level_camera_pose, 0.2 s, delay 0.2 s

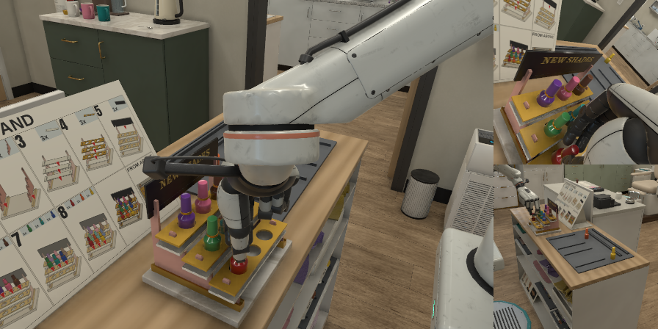R 5 395 460, 1 100 1, -3 -1 100, 13, tips 21 48 177, 34 82 178, 9 84 178, -15 60 80, -31 60 73. Base. Camera 509, 2 49 87, 100 -4 0
R501599365501600501497499600013t500500500i500500500m500500500r500500500l500500500 B500500500

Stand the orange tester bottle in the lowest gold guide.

R501587368501600502496499600021t500497500i500506500m500504500r501497509l501497507
